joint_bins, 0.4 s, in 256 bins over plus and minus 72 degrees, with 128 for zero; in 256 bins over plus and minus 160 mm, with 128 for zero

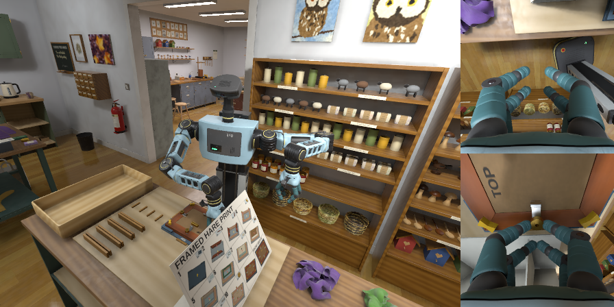R joints 60 1 -70 79 -124 88 87, 458 101 63, 7 19 -98, -95 31 -1, 15, tips 18 -16 131, 19 15 131, -19 6 128, -19 -8 128. L joints 67 101 -56 132 -79 95 -76, 320 372 211, 0 0 -100, -32 -95 0, 21, tips 18 19 131, 19 -19 131, -19 -19 131, -19 19 131. Torso joints 724. Base. Camera 1159 336 787, -87 -25 -42, -29 96 4

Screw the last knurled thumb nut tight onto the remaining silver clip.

122 121 133 126 106 141 205 0 128 128 128 128 128 128 128 128 128 128 128 128 128 128 128 128 128 128 128 48 128 128 128 128 128 128 128 128 128 128 128 128 128 128 128 128
